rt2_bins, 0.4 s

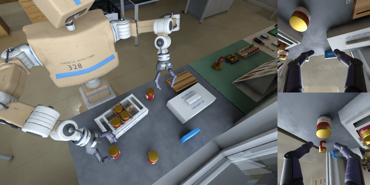R 580 -64 114, 35 46 -82, -79 61 0, 58, tips 0 -38 146, 0 37 146. L 437 332 149, 55 -15 -82, 27 96 0, 55, tips 0 36 146, 0 -35 146. Base. Camera 750 -44 741, -49 31 -82, 51 86 2

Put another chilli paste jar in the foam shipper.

0 129 127 124 128 128 128 137 128 128 128 128 128 128 128 128 128 128 128 128 145 128 128 128 128 128 128 128 128 128
